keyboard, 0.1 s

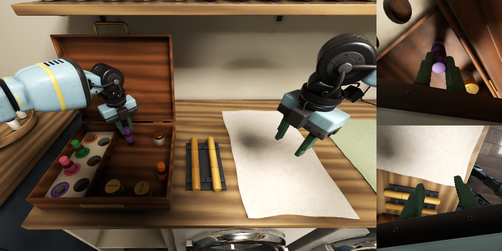R 258 305 272, 0 100 0, 43 0 -90, 50. L -235 417 441, 0 100 0, 75 0 66, 22. Base. Head 0 42. Camera 502, 0 67 74, 100 0 0

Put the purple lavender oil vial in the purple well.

L> r14 x21
